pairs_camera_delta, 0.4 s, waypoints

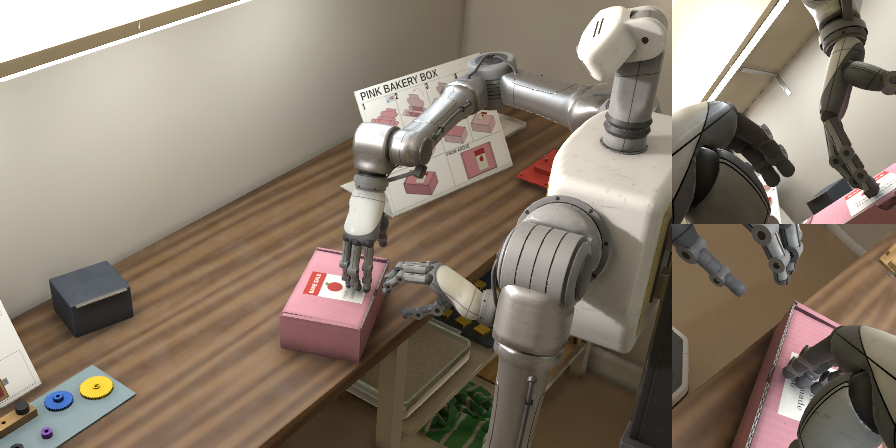R 74 75 1731, 14 74 66, -40 65 -65, 104, tips 9 -10 133, 25 113 135, 6 113 136, -11 113 131. L 115 130 1602, -81 33 49, 51 81 30, 49, tips 13 -18 134, 25 -83 135, 7 -84 135, -11 -84 132. Base. Camera 1063, 2 -86 -52

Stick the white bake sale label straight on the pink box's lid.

R: position x=+10 y=-69 z=+15 rotation rx=-2.4 ry=+1.9 rz=+4.3 thumb thumb_x=-1 thumb_y=+0 thumb_z=+0 middle middle_x=+1 middle_y=+1 middle_z=+0 ring ring_x=+0 ring_y=+1 ring_z=+0 | L: position x=-1 y=+0 z=-1 thumb thumb_x=-1 thumb_y=+0 thumb_z=+0 index index_x=+0 index_y=+0 index_z=+0 middle middle_x=+0 middle_y=+0 middle_z=+0 ring ring_x=+0 ring_y=-1 ring_z=+0 | base forward=+0 left=+0 turn_left=+0.0
